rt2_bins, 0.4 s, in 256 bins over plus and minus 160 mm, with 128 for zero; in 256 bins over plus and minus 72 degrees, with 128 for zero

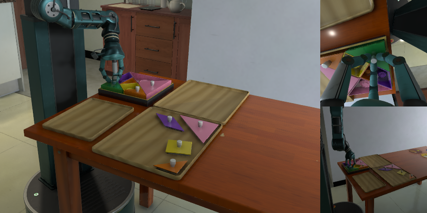R 153 90 64, 0 1 -100, -87 50 1, 16, tips 0 -15 153, 14 8 153, -14 8 153. Base. Camera 1177 -769 530, -61 69 -40, 74 67 4

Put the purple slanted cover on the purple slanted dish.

0 131 127 139 128 128 127 183 128 119 128 134 132 128 121 132 127 128 128 128
